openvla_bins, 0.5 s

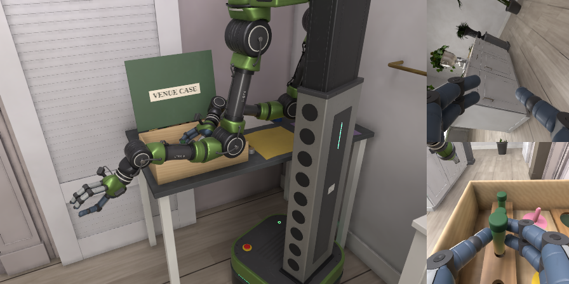R -117 21 1300, -75 64 -15, -50 -42 76, 11, tips 0 -14 145, 12 14 146, -12 14 147. L -404 199 967, -73 51 -45, -1 65 76, 44, tips 0 31 146, 12 -30 147, -12 -30 146. Base. Camera 715, -4 -88 -46

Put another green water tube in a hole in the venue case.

128 134 130 128 128 128 0 128 128 128 128 128 128 128 128 128 128 128 128 128 128 128 90 128 128 128 128 128 128 128 128 128 128 128 128
